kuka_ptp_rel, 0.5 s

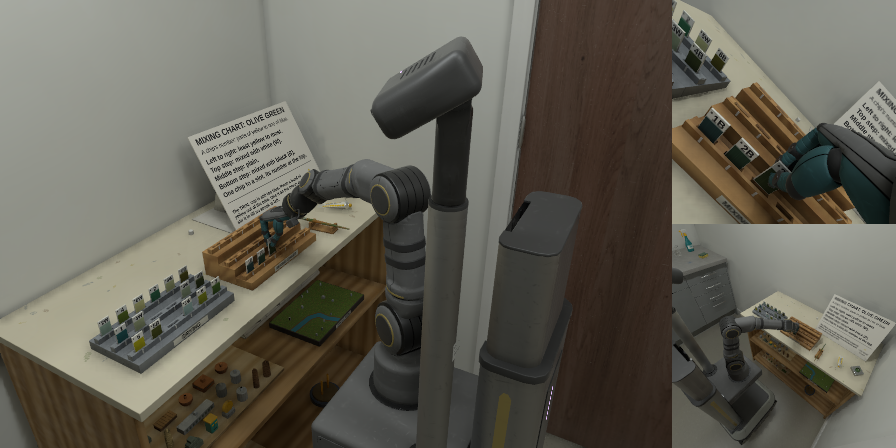R joints 32 0 5 114 41 32 -56, 488 -130 869, 15 3 -99, 99 1 15, 0, tips 12 35 104, 17 43 105, 3 43 105. Torso joints 348. Base. Camera -280 794 1535, 47 -75 -46, -86 -51 -3

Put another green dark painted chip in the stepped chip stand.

PTP_REL {A1 -0.11, A2 0.45, A3 0.01, A4 0.50, A5 0.96, A6 -0.78, A7 -1.10}
GRIP(0.3)
